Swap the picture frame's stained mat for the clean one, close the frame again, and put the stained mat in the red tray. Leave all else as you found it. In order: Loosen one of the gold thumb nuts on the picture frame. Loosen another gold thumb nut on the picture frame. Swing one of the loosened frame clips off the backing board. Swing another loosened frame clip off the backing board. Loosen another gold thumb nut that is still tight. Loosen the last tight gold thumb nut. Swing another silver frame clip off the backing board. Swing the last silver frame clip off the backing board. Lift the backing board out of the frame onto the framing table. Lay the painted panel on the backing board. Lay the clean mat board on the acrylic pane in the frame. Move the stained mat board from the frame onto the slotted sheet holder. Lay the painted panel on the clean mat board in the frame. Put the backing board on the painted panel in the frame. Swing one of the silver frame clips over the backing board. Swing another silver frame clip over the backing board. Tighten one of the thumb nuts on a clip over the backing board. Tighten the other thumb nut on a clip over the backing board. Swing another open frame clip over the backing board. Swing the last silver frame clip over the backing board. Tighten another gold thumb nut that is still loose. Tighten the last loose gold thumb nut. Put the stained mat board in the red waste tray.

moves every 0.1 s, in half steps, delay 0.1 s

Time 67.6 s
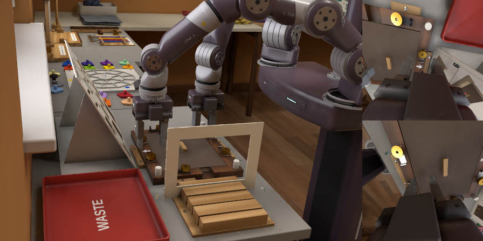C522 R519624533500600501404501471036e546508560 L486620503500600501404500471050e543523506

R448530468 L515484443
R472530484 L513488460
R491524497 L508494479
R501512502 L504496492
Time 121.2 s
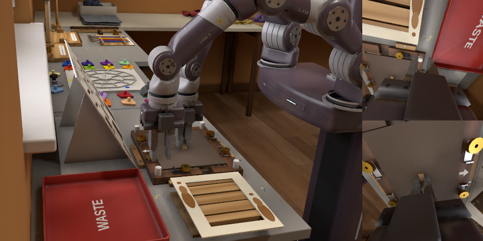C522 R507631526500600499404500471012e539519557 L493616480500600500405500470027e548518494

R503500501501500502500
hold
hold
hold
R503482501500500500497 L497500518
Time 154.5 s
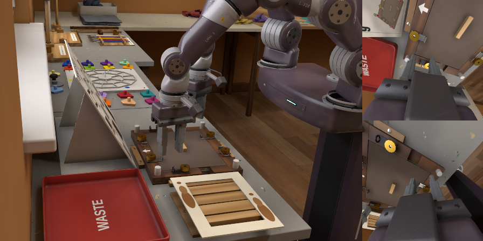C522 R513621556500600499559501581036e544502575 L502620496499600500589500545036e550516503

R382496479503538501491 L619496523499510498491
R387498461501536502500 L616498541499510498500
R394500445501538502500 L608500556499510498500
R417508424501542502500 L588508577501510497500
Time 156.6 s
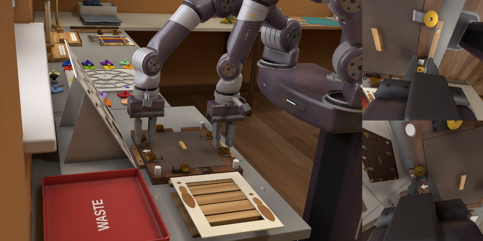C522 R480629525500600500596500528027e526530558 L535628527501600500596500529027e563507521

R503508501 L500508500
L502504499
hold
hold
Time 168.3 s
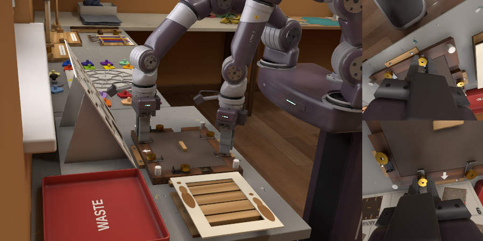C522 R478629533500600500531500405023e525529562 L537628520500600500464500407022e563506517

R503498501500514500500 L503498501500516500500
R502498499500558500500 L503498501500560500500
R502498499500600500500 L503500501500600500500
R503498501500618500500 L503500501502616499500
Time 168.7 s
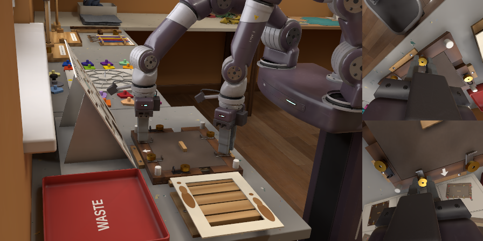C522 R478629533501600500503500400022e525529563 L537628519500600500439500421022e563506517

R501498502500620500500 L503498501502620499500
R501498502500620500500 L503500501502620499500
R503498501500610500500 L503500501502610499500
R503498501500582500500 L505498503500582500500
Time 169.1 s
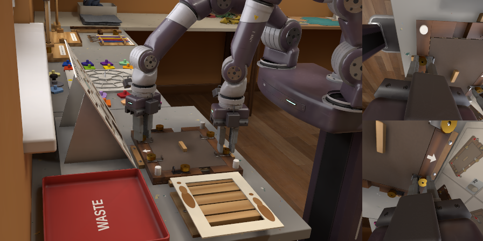C522 R478629532500600500425500434022e524529563 L537628519500600500400500495022e563506517

R503498503502554499500 L505498503500554500500
R503498503502542499500 L505498503500542500500
R503498503500540500500 L505498503501540497500
R503498503500540500500 L505498503501540497500
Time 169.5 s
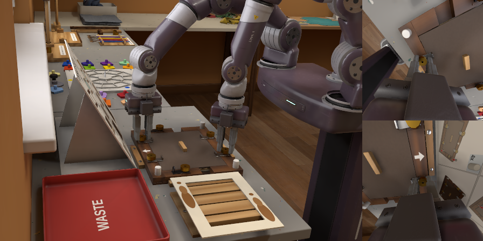C522 R478629532500600500405500469022e525529563 L537628519500600500407500536022e563506517

R503498503500548500500 L505498503500548500500
R503498503500578500500 L505498503500578500500
R503498503500606500500 L505498503501606497500
R503498503502618499500 L504498501501618497500
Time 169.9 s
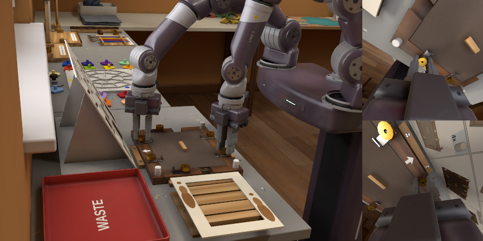C522 R477629532500600499401500517022e525529563 L537628519499600500434500575022e563506517

R505498503502620499500 L504498501500620500500
R505498503500620500500 L506498500500620500500
R505498503500620500500 L506500500499620498500
R505498503499620498500 L506500500499620498500
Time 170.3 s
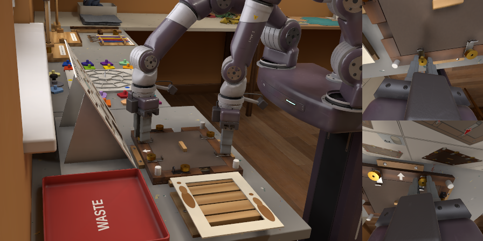C522 R477629532499600500451500587022e525529563 L537628520499600500516500599022e563506517

R505498503499620498500 L506500500501620497500
R505498503499620498500 L506500500501620497500
R506498500499620498500 L506498498500620500500
R506498500500622500500 L506498498500620500500
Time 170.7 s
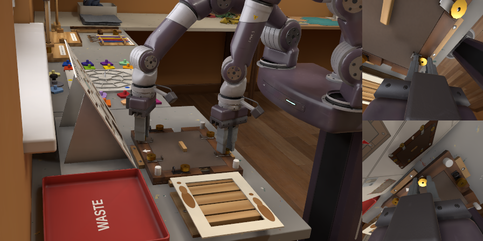C522 R477629533499600500536500593022e525529563 L537628520500600500587500550022e563506517

R506498500500620500500 L504500499500620500500
R506498500500620500500 L504498499500620500500
R504498501500610500500 L504498499500612500500
R504498499500582500500 L504498499499582498500
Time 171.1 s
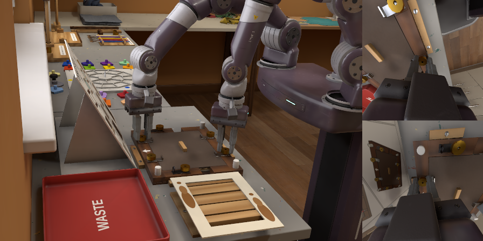C522 R477629533499600500595500532022e525529563 L537628520499600500594501465022e563506517

R504498499500554500500e499502498 L504498499499554498500e504504499
R504498499500542500500 L504498499500542500500
R504498499500540500500 L504498499500540500500
R504498499500540500500 L504498499500538500500
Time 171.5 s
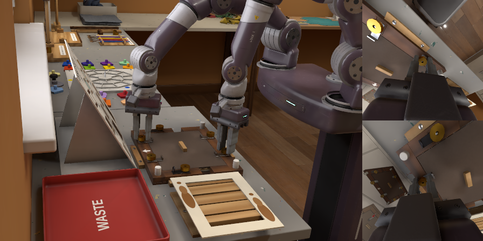C522 R477629533500600501600500491022e525529562 L537628520499600500571500430022e564506517

R504498499500548500500 L502498499500548500500
R504498499500578500500 L502498499502578499500
R504498499500592500511 L502498499502592499511
R502498499500558500500 L502498499500560500500
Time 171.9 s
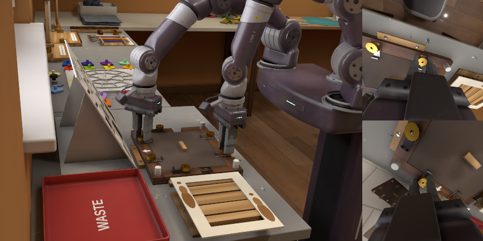C522 R478629533500600501584501447023e525529562 L537628520500600500532500405025e564506517

R502498499500520500500
hold
R503496501498484501500 L501498502500484500500
R501494502498440501500 L501496502500440500500
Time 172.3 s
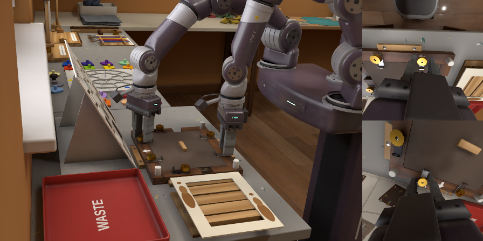C522 R478629533500600501575500434033e525529562 L537628520500600500517500401033e564506517

R500492500500400500500 L502492499500400500500
R502492499500382500500 L502492499498382501500
R503492501500380500500 L502494499498382501500
R503494501500380500500 L503496501500380500500
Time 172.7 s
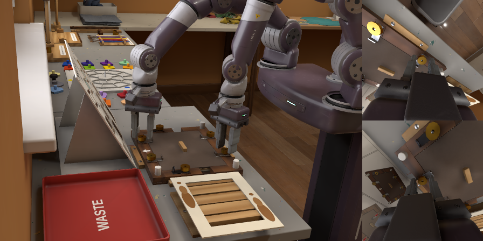C522 R478628533500600500600500499033e525528563 L537627519500600500577500436033e564505517

R503498501500380500500 L503496501500380500500
R502498499500380500500 L503498501500380500500
R502498499500380500500 L503500501497380499500
R502498499500380500500 L502500499497380499500
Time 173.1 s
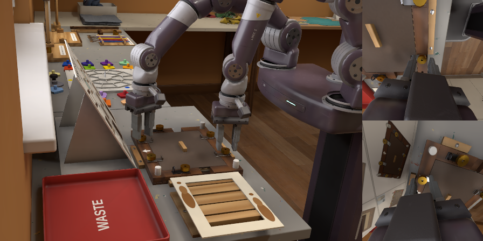C522 R478627533500600500564500577033e525528563 L537627520500600500598500520033e565505517

R501498502500380500500 L500498500500380500500
R501498502500380500500 L502498499500380500500
R503498501500380500500 L503498501498380501500
R503498501500380500500 L503498501498380501500
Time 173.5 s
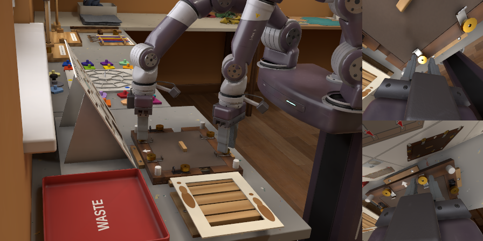C522 R478627533500600500481500598033e525528563 L537627519500600500547500588033e564505517

R503498501500380500500 L503498501500380500500
R502498499500380500500 L502500499500380500500
R502498499500380500500 L500500500500380500500
R500498500500380500500 L501498502498380501500
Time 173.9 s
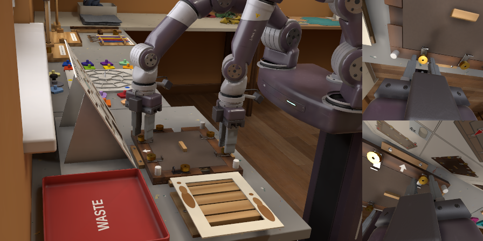C522 R478627533500600500412500547033e525528563 L537627519500600500462500592033e564505517

R501498502500380500500 L503498501498380501500
R503498501500380500500 L503498501500378500500
R503500501498380501500 L502498499500378500500
R502502499498380501500 L500500500498380501500
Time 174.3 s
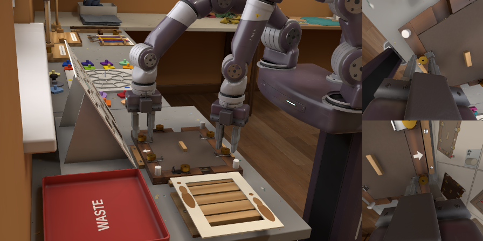C522 R478627533501600500408501462033e525528563 L537627520500600500404500528033e564505517

R500502500501380502500 L501504502498382501500
R501502502501380502500 L501504502498380501500
R503502501500380500500 L503504501498380501500
R503502501500380500500 L502502499499380503500
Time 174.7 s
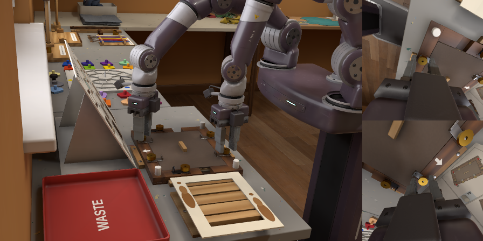C522 R478628533500600501471501404033e525529563 L537628520501600500417500444033e564506517

R502502499498394501500 L502502499501394502500
R502500499498438501500 L503500501500438500500
R502498499500480500500
L501498502500498500500
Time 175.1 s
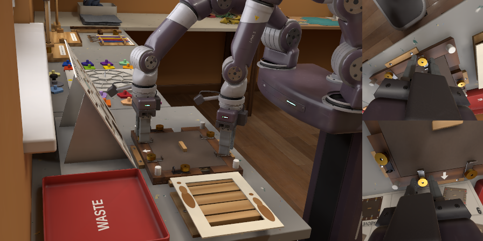C522 R478629533500600500531500405033e525529563 L537628520500600500464500407033e563506517

R501498502
hold
R503498501500500500467 L502498499498502501467
hold
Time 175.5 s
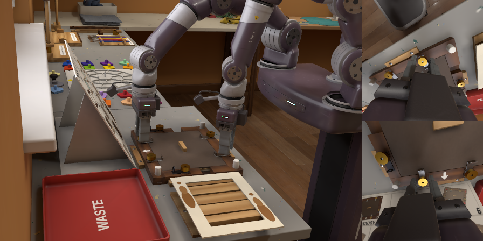C522 R478629533500600500531500405031e525529563 L537628520500600500464500407032e563506517

L503498501500500500500
R502498499
R502498499500516500500 L502500499500514500500
R502498499500560500500 L502500499500558500500
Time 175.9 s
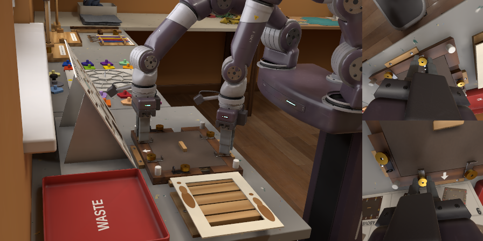C522 R478629533500600500530500405022e525529563 L537628520500600500463500407022e563506517

R502498499500600500500 L503500501502600499500
R502498499500616500500 L503500501502618499500
R503498501500618500500 L503500501502620499500
R503498501500620500500 L503500501502620499500
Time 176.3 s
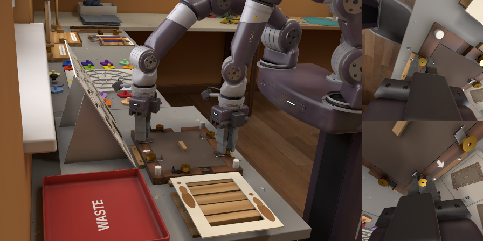C522 R478629533500600500460500408022e525529563 L537628519500600500411500454022e563506517

R503498501500620500500 L503500501502620499500
R503498501500620500500 L504500501502620499500
R503498501500620500500 L504500501502620499500
R503498503500622500500 L504500501499620498500
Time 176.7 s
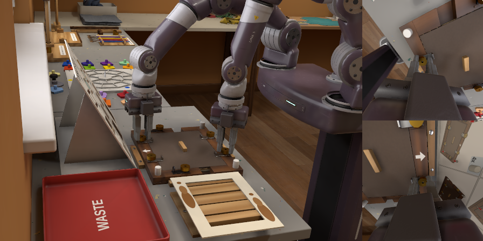C522 R478629532500600500404500473022e525529563 L537628519500600500408499540022e563506517

R503498503500620500500 L504500501499620498500
R503498503500620500500 L504500501500620500500
R505498503502620499500 L506500500500620500500
R505498503499620498500 L506500500499620498500
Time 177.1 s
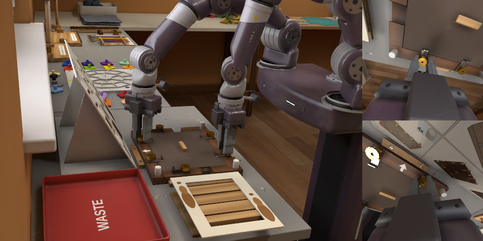C522 R477629532500600499418500557022e525529563 L537628520499600500472500596022e563506517

R505498503499620498500 L506500500499620498500
R505498503499622498500 L506500500499622498500
R505498503499622498500 L506500498499622498500
R506498500499620498500 L506500498499620498500
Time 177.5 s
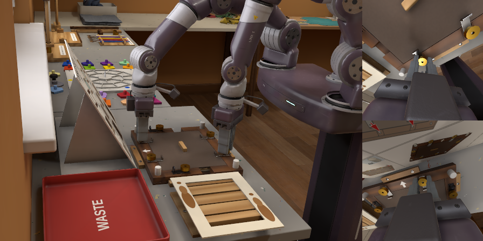C522 R477629533499600500493500600022e525529563 L537628520499600500557501582022e563506517

R506498500499620498500 L506500498499618498500
R506498500499620498500 L506500498499620498500
R506498500499620498500 L506500498501620497500
R506498500500620500500 L504500499501620497500
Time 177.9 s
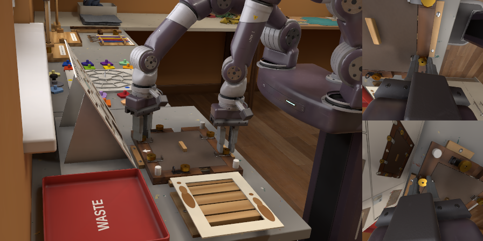C522 R477629533499600500573501569022e525529563 L537628520499600500600501508022e563506517

R504498499500620500500 L503500497500620500500
R504498499499620498500 L503500497500620500500
R504498499500620500500 L503500497500620500500
R504498499500620500500 L504500499500620500500
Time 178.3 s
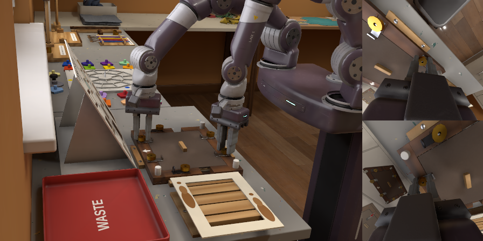C522 R477629533500600500599500487022e525529563 L537628520500600500569500428022e563506517

R504498499500606500511 L502498499500606500511
R504498499500562500500 L502498499500562500500
hold
hold
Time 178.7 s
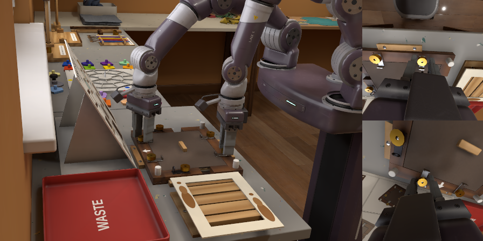C522 R478629533500600500574500433033e525529562 L537628520500600500515500401033e563506517

R501498502500484500500 L500498500500484500500
R501496502500440500500 L500496500500442500500
R500492500500400500500 L502492499500400500500
R502490499500382500500 L503492501500382500500
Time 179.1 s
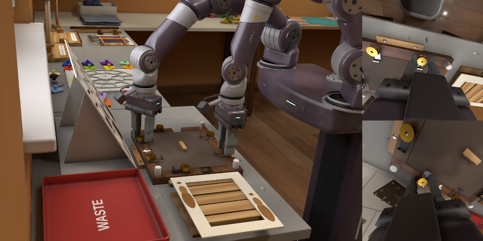C522 R478629533500600500590500457033e525529563 L537628520500600500542500409033e563506517

R502492499500380500500 L503492501498380501500
R503494501500380500500 L503496501498380501500
R501496502500380500500 L500498500498380501500
R503498501500380500500 L500498500500380500500
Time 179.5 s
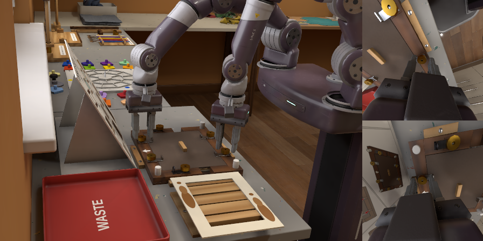C522 R478627533499600500591500542033e525528563 L537627520500600500597500476033e564505517

R502498499500380500500 L503498501500380500500
R502498499500380500500 L503498501500380500500
R503498501500380500500 L503500501498380501500
R503498501499380498500 L502500499498380501500
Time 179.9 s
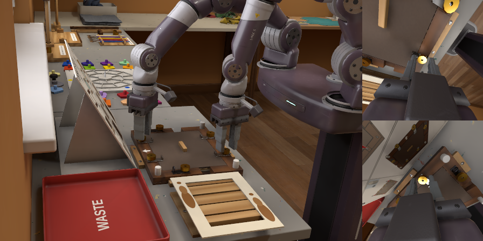C522 R478627533499600500525500597033e525528563 L537627520500600500580500560033e564505517

R501498502500380500500 L502498499500380500500
R500500500500380500500 L500498500500380500500
R502498499500380500500 L501498502500380500500
R503498501500380500500 L503498501500380500500
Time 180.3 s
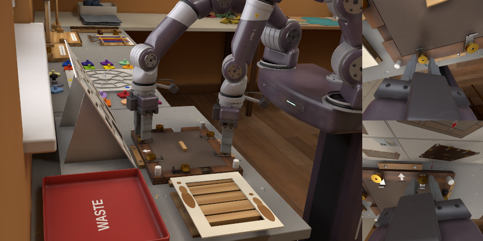C522 R478628533500600500441500580033e525528563 L537627519500600500505500600033e564505517

R503498501500380500500 L503498501500380500500
R503498501500380500500 L503500501498380501500
R502498499500380500500 L502500499498380501500
R500498500500380500500 L500498500500380500500
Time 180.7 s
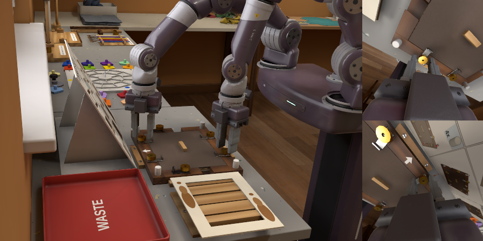C522 R478627533501600500400501505033e525528563 L537627520500600500426500567033e564505517

R500500500498380501500 L501498502500380500500
R503502501498380501500 L503502501500380500500
R503502501501380502500 L503504501498380501500
R503502501501380502500 L502504499498380501500
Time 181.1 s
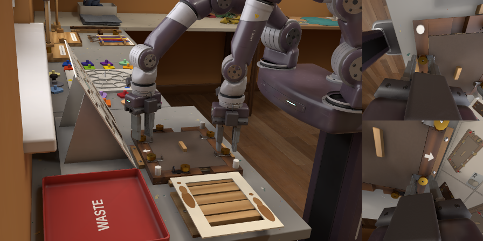C522 R478628533501600500433500426033e525529563 L537627520500600500401500484033e563505517

R503504501500380500500 L500502500498380501500
R503504501500380500500 L500502500498380501500
R500502500500396500500 L503502501500394500500
R502500499500440500500 L503500501501438502500
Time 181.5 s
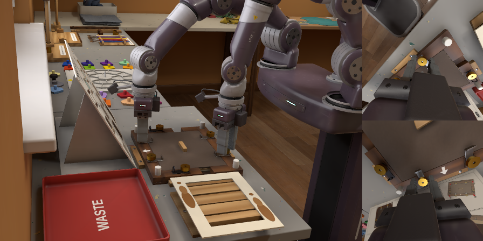C522 R478629533500600501514501401033e525529562 L537628520500600500449500414033e563506517

R503498501498480501500
hold
R503498501500500500500
hold
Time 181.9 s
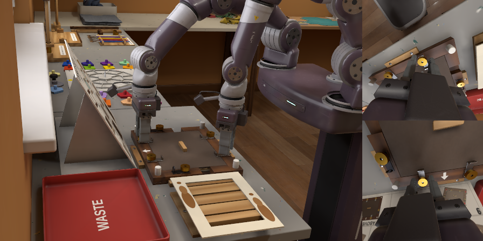C522 R478629533500600500531500405033e525529563 L537628520500600500464500407033e563506517

hold
R500498500500500500467 L502498499500500500467
hold
R503498501
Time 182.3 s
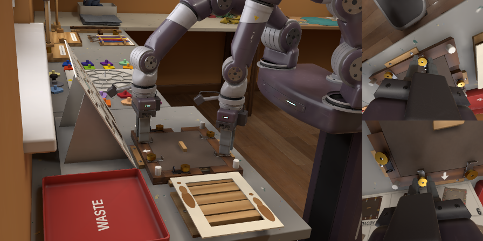C522 R478629533500600500531500405023e525529562 L537628519500600501464500407024e563506517

hold
R503498501500514500500 L501498502500514500500
R503498501500558500500 L501498502500556500500
R503498501500598500500 L503498501500596500500
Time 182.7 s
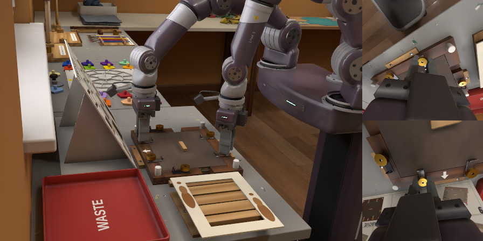C522 R478629533500600500522500403022e525529563 L537628519500600500456500410023e563506517

R503498501500614500500 L503498501500614500500
R503498501500616500500 L503500501502616499500
R503498501500616500500 L503500501502616499500
R503498501500616500500 L503500503502616499500
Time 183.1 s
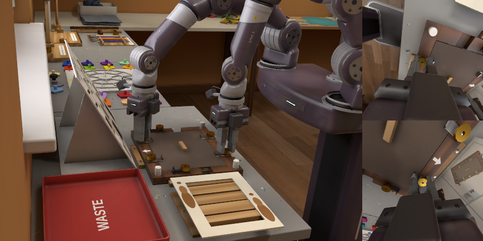C522 R478629532500600500443500418022e525529563 L537628519500600500404500471022e563506517

R503498501500616500500 L503500503502618499500
R503498503500616500500 L505500503502618499500
R503498503500618500500 L505500503502616499500
R503498503500618500500 L505500503500616500500
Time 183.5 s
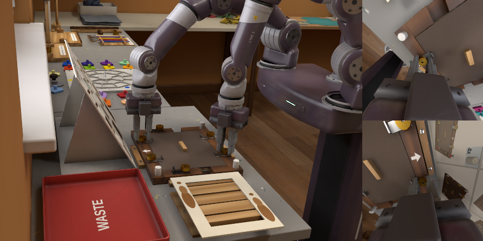C522 R477629532500600500401500489022e525529563 L537628519500600500416500554022e563506517

R503498503500616500500 L505498503500616500500
R503498503500616500500 L504498501499616498500
R505498503500618500500 L506500500501618497500
R505498503499618498500 L506500500501618497500
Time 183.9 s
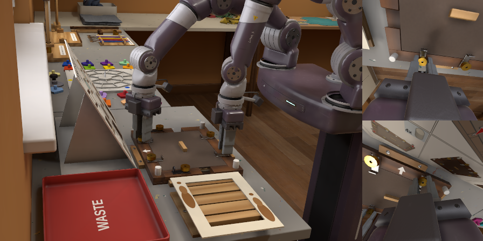C522 R477629532500600500427500568022e525529563 L537628520500600500486500599022e563506517

R505498503499616498500 L506498500499616498500
R505498503499612498500 L506498500500612500500
R505498503500602500500 L506498498500602500500
R504498501500590500500 L506498498499590498500
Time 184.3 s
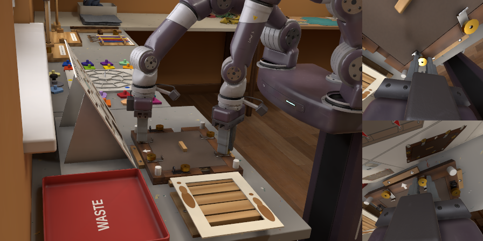C522 R477629533499600500502500600022e525529563 L537628520499600500564500576022e563506517

R504498501499576498500 L506498498499576498500
R504498501499566498500 L506498498500566500500
R504498501499562498500 L506498498500560500500
R504498501500560500500 L504498499499560498500
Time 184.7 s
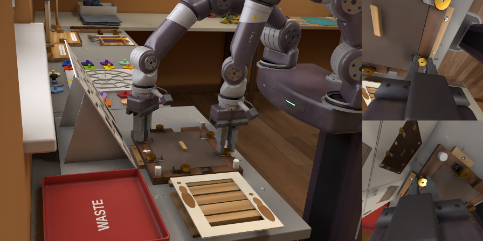C522 R477629533500600500554501584022e525529563 L537628520499600500595501531022e563506517

R504498501500558500500 L504498499499560498500
R502498499500492500500 L502498499500492500500
hold
hold
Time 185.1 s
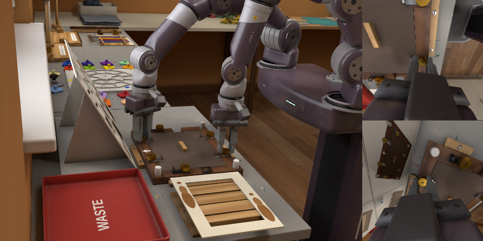C522 R477629533499600500566501575022e525529563 L537628520500600500598500517022e563506517

hold
hold
R502498499500524500500 L502498499500498500512
R502498499500548500500
R502498499500560500500
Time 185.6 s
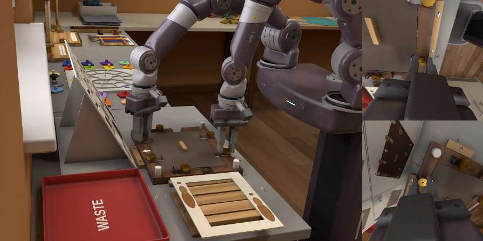C522 R477629533499600500569501572022e525529563 L537628520500600500598500519031e563506517

R502498499500496500500 L502498499500500500500
hold
hold
hold
